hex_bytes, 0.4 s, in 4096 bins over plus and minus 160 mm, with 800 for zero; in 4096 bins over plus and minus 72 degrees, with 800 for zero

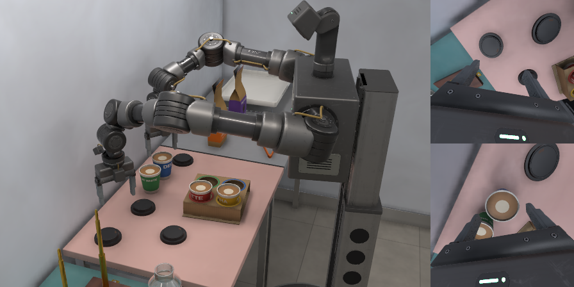R -200 934 1698, 0 100 0, 85 0 52, 98. L -306 901 1331, 0 100 0, 85 0 53, 94. Base. Camera 1058, 0 47 88, 100 -1 0

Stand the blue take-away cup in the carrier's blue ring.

8038099A07FF7F280033E800800800800800800260800800800
